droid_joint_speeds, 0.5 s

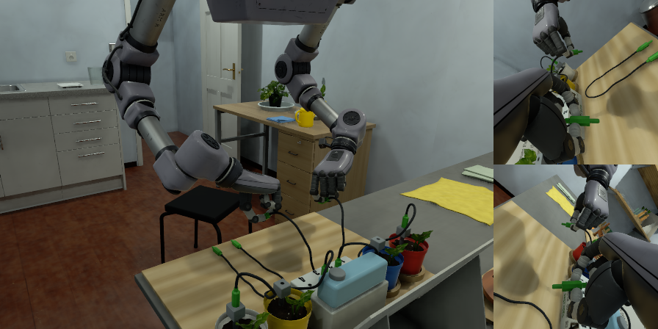R joints -43 14 103 -107 54 65, 161 -121 165, 22 20 -96, 17 96 24, 2, tips 13 33 108, 21 54 109, 5 45 62, -12 43 55, -28 40 51. L joints -43 1 106 -124 55 69, 159 64 155, 21 -12 -97, -21 96 -17, 1, tips 13 -33 108, 22 -54 109, 5 -45 63, -12 -43 55, -28 -40 51. Torso joints 654. Base. Camera 723 -581 541, -77 55 -32, 57 82 1

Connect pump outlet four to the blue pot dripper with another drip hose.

[0.21, -0.10, -0.27, 0.58, -0.05, -0.88, 1.00, -0.001, -0.017, 0.010, 0.002, 0.014, 0.012, 0.000, 0.000, 0.000, 0.000, 0.000, 0.000, 0.000, 0.000, 0.000, 0.15, -0.04, -0.21, 0.66, -0.27, -0.85, 1.00, 0.000, 0.000, 0.000, 0.000, 0.000, 0.000, 0.000, 0.000, 0.000, 0.000, 0.000, 0.000, 0.000, 0.000, 0.000, 0.000, 0.000, 0.000, 0.000]
